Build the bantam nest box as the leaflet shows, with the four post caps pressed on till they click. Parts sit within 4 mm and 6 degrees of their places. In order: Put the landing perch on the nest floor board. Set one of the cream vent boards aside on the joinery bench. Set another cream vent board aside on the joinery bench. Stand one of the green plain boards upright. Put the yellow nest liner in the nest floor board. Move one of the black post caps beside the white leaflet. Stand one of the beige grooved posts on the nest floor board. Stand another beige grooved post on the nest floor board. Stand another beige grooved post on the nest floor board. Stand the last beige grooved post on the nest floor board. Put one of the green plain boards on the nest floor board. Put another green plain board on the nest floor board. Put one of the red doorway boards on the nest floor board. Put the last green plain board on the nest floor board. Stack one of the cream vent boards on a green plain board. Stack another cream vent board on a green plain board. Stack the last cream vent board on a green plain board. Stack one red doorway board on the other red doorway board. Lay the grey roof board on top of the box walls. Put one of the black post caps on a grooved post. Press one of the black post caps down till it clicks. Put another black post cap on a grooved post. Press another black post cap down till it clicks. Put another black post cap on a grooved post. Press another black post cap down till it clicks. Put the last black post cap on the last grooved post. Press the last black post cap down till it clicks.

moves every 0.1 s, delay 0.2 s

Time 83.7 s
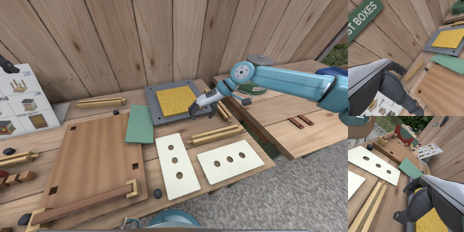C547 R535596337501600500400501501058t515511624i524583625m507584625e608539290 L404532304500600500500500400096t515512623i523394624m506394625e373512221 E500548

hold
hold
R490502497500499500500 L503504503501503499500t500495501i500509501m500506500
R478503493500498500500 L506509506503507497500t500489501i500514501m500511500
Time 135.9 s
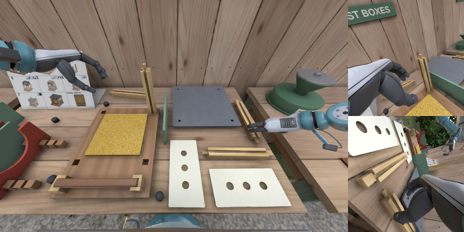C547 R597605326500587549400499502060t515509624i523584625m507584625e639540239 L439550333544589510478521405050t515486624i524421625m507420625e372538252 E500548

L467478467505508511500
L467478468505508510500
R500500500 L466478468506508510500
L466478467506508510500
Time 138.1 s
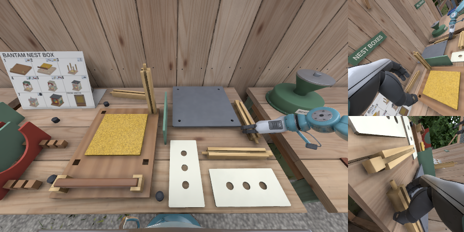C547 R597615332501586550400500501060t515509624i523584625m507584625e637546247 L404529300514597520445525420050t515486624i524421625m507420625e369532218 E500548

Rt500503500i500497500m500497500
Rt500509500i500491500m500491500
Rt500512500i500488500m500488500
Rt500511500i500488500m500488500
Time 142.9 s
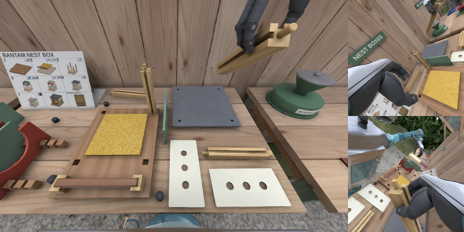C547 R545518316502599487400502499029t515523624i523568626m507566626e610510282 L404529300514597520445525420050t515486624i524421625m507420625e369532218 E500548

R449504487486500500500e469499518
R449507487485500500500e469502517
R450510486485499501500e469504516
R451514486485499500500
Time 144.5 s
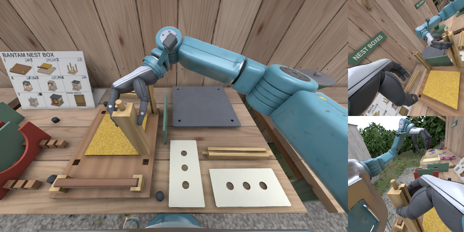C547 R476554294504558419400501495029t515523624i523568626m507566626e561538304 L404529300514597520445525420050t515486624i524421625m507420625e369532218 E500548

Re501500500
R501500500500500500500
hold
R500500500499500500500
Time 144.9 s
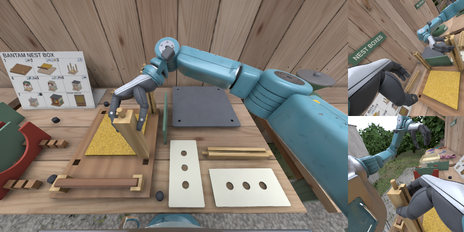C547 R475557294504558419400501496029t515523624i523568626m507566626e561541304 L404529300514597520445525420050t515486624i524421625m507420625e369532218 E500548

R500500500497500500500
R500501500495500500500
R500502500493500499500
R500503500493500499500
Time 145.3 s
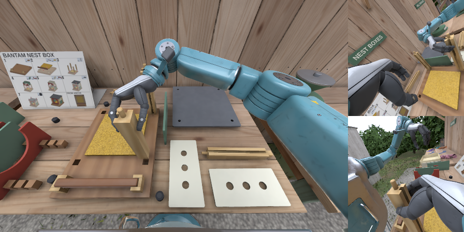C547 R475557294504556417400500496029t515523624i523568626m507566626e561542304 L404529300514597520445525420050t515486624i524421625m507420625e369532218 E500548

hold
hold
hold
R500502500499500500500t504523494m499490496
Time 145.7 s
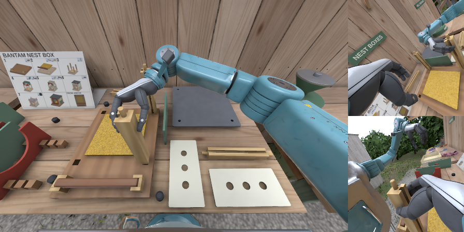C547 R476558294504549413400501496029t515523624i523568626m507566626e560544304 L404529300514597520445525420050t515486624i524421625m507420625e369532218 E500548

R500504500
R500504500499501500500
R500503500
R500504500t503524493i499487496
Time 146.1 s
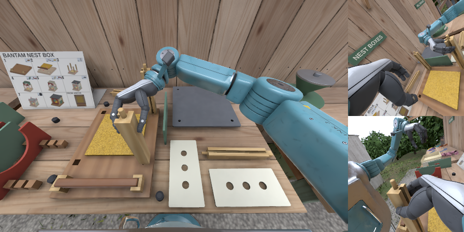C547 R475559294504548413400501496030t516523624i523568626m506566625e559545304 L404529300514597520445525420050t515486624i524421625m507420625e369532218 E500548

R500504500
R500504500t502525493m499490496
Rt502528491i498485495m499488495
Rt502529491
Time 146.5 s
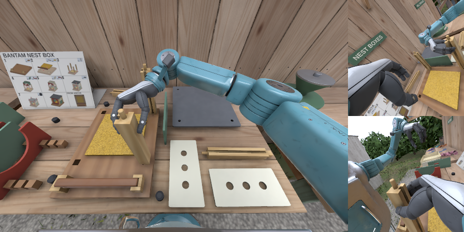C547 R475560294503548412400501497030t517523624i524568625m506566625e560546304 L404529300514597520445525420050t515486624i524421625m507420625e369532218 E500548

Rt502530490i498484495
Rt502531489m499487494
R501502500i498483495m499486494
R501499500
R500497500t501530490
R500495499
R500495499t502528491i498484496m500487495
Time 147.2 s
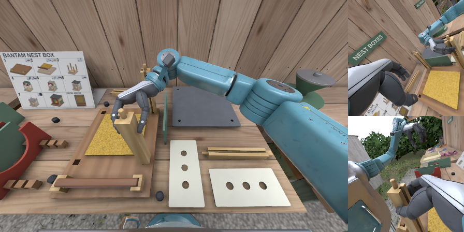C547 R476560294503548412400501497029t516524624i524568625m506567625e560546304 L404529300514597520445525420050t515486624i524421625m507420625e369532218 E500548

hold
Rt503526492i498486496m500488495
Rt503524493
Rt503523493i498487496m499489495
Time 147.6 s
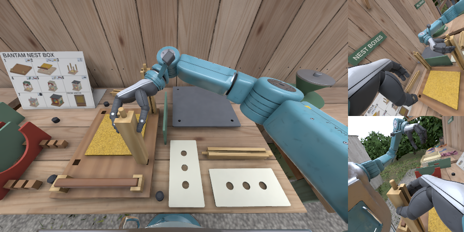C547 R476558294503548412400501497029t515524624i524568626m506567626e560545304 L404529300514597520445525420050t515486624i524421625m507420625e369532218 E500548

Rt503522494i499488497m499490496
R500500501500500499500
R500500501500501498500t503525493i499487496m500489496
hold
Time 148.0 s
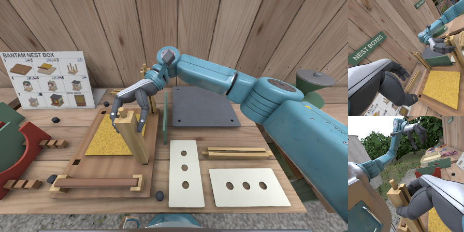C547 R476558294503548412400501497029t515523624i524568625m506567626e560545304 L404529300514597520445525420050t515486624i524421625m507420625e369532218 E500548

hold
R500500500499500499500t504527492i498486496m499488495
R500501499
R500503499
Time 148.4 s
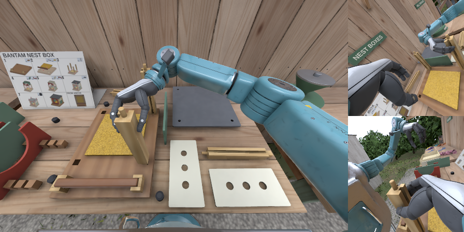C547 R476559294503548412400503498029t515523624i524568625m507567626e560545304 L404529300514597520445525420050t515486624i524421625m507420625e369532218 E500548

R500504500e499508499
R500504500t504528491i498485496
R500504500
hold
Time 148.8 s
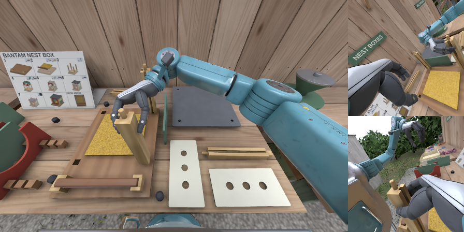C547 R475560294504547412400504498029t515523624i523568625m506566625e560546304 L404529300514597520445525420050t515486624i524421625m507420625e369532218 E500548

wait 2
R500500500
R500497500
R500495500
R500495500
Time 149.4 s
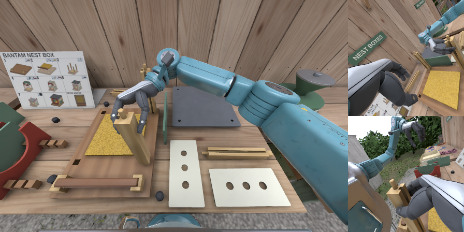C547 R475560294504547412400503498029t515523624i523568625m506567625e560547304 L404529300514597520445525420050t515486624i524421625m507420625e369532218 E500548

R500497500
R500498500
hold
hold
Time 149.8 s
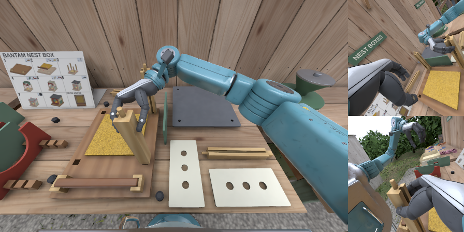C547 R476558294504547412400504498029t515523624i523568625m506567625e560546304 L404529300514597520445525420050t515486624i524421625m507420625e369532218 E500548

hold
R500501500500499502500
R500501500500499503500
hold
hold
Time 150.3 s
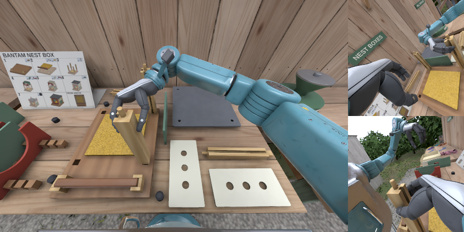C547 R476558294504547412400502497029t515523624i523568625m506567625e559547304 L404529300514597520445525420050t515486624i524421625m507420625e369532218 E500548

R501501500500499501500
R501502500
R500503500
R500504500500500501500
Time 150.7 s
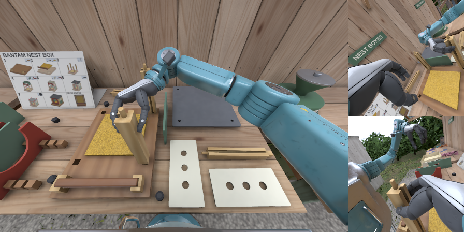C547 R476559294504548412400500496029t515523624i523568625m506567625e559547304 L404529300514597520445525420050t515486624i524421625m507420625e369532218 E500548

R500504500
R500504500t503527492
hold
R500503500500500499500
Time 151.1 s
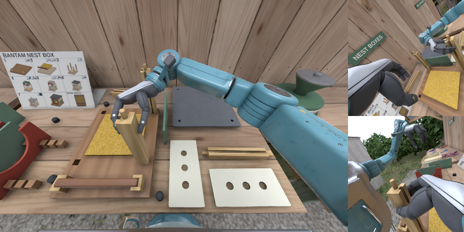C547 R476560294503547412400499496029t516523624i523568625m506567625e559549303 L404529300514597520445525420050t515486624i524421625m507420625e369532218 E500548

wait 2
R500501500
R500498500
R500496500
R500495500
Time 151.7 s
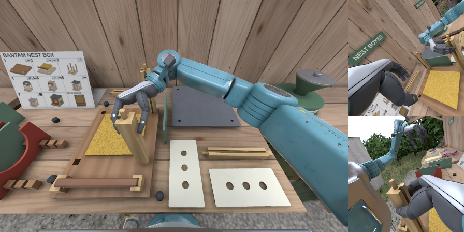C547 R476560294503547412400499496029t516523624i523568625m506567625e559549303 L404529300514597520445525420050t515486624i524421625m507420625e369532218 E500548

R500496500
hold
hold
hold
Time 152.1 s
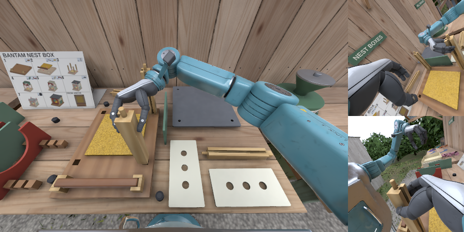C547 R476558294503547412400500496029t515523624i523568625m506567625e559548304 L404529300514597520445525420050t515486624i524421625m507420625e369532218 E500548

R501502500
R502503500
hold
hold
hold
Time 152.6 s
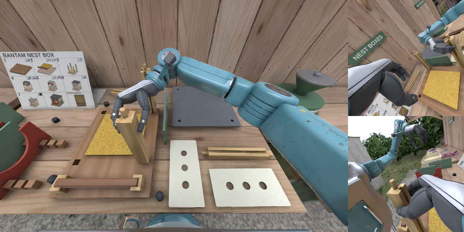C547 R476559294503547412400500496029t515523624i523568625m506567625e560548303 L404529300514597520445525420050t515486624i524421625m507420625e369532218 E500548

R501501500
hold
R501502501
R500503501t502526492
R500503500
R500503500
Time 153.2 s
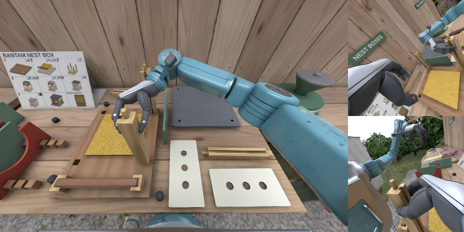C547 R476560294503547412400500496029t515523624i523568625m506567625e560549303 L404529300514597520445525420050t515486624i524421625m507420625e369532218 E500548

R500502500
hold
hold
hold
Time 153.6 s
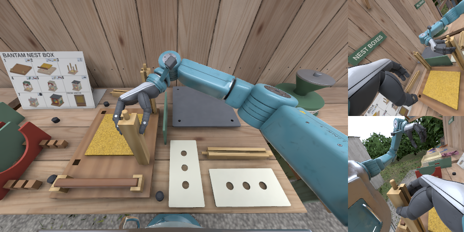C547 R476561294503547412400500496029t515523624i523568625m506567625e560549303 L404529300514597520445525420050t515486624i524421625m507420625e369532218 E500548

R498505499500500499500
R497511499500501499500
R498513499500501499500
R499510500
R499506500
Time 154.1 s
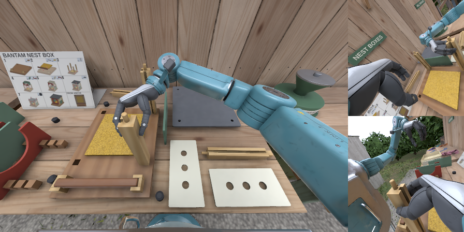C547 R476563294504547412400501496029t515523624i523568625m506567625e559550303 L404529300514597520445525420050t515486624i524421625m507420625e369532218 E500548

Re500497501
hold
hold
hold
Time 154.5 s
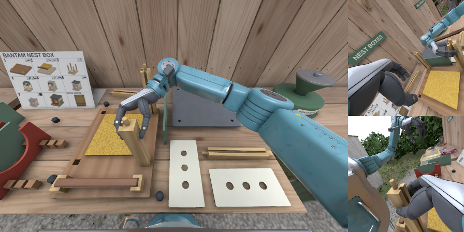C547 R475566294503547412400501497029t515523624i523568625m506567625e559551303 L404529300514597520445525420050t515486624i524421625m507420625e369532218 E500548

Rt501514497i499492498m500494498
Rt500499500i500499500m500499500
Ri500501500m500501500
Rt500499500i500502500m500502500
Rt500499500i500502500m500503500
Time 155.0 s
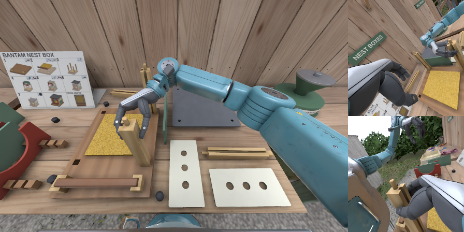C547 R475566294503547412400501497031t515522624i523569625m506567626e559551303 L404529300514597520445525420050t515486624i524421625m507420625e369532218 E500548

Rt500498500i500503500m500503500
Rt500493500i500508500m500510500
Ri500508500m500510500
hold
hold
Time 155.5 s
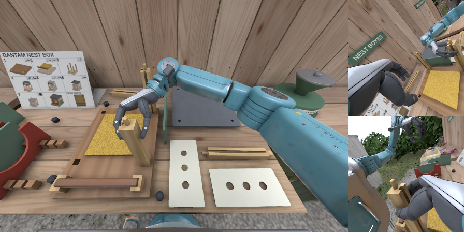C547 R475566294503547412400501497040t515518624i523574626m506572626e560551303 L404529300514597520445525420050t515486624i524421625m507420625e369532218 E500548

Ri501501500
hold
R500497504
R500492511t500501500
R499484518
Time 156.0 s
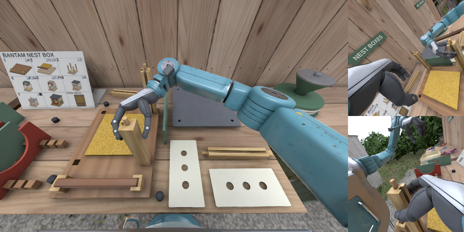C547 R475566294503547412400501497051t515514624i524580626m506580626e560551303 L404529300514597520445525420050t515486624i524421625m507420625e369532218 E500548

R499474521
R499465517t500495500i500505500m500505500e486472501
R500457509
R500454503
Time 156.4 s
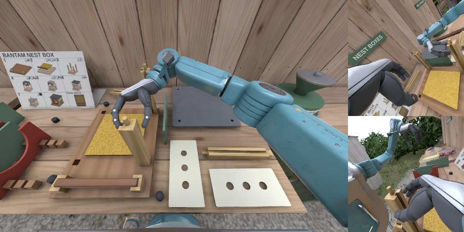C547 R475559300503547412400501497050t515514624i524580626m506580626e555546303 L404529300514597520445525420050t515486624i524421625m507420625e369532218 E500548

R500454501
R500464500
R500481499
R500494500
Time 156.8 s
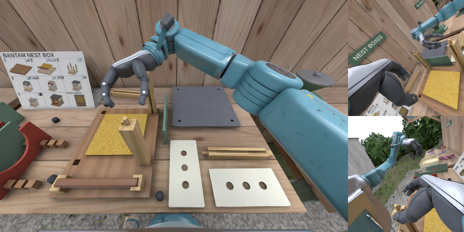C547 R475541303503548412400501497060t515510624i524584626m506584626e551535303 L404529300514597520445525420050t515486624i524421625m507420625e369532218 E500548

hold
hold
hold
B497503500
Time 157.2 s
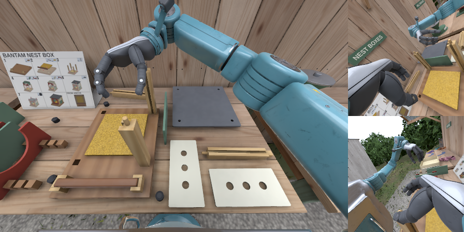C547 R475536303503547412400501497060t515509624i524584626m506584626e551532303 L404529300514597520445525420050t515486624i524421625m507420625e369532218 E500548

B490512500
B481524500
B472534501
B466540501
B464543501
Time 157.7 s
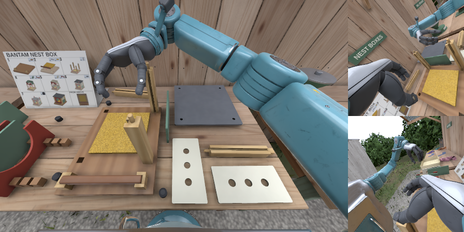C548 R475536303503547412400501497060t515509624i524584626m506584626e550532303 L404529300513597520445524420050t515486624i524421625m507420625e368532218 E500548

B466541501
B471535501
B479525500
B489512500
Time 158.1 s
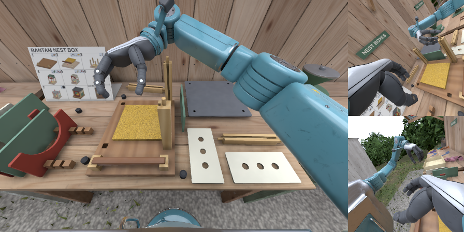C547 R475536303503547412400501497060t515509624i524584626m506584626e551532303 L404529300514597521445525420050t515486624i524421625m507420625e369532218 E500548

hold
hold
hold
hold
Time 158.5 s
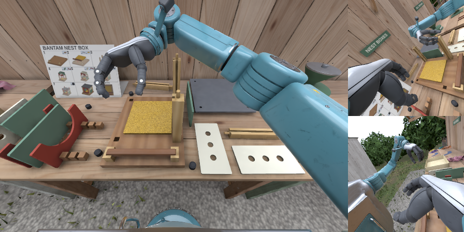C547 R475536303504547412400501497060t515509624i524584626m506585626e551532303 L404529300514597521445525420050t515486624i524421625m507420625e369532218 E500548

hold
hold
R501500501
R506500501502502498500
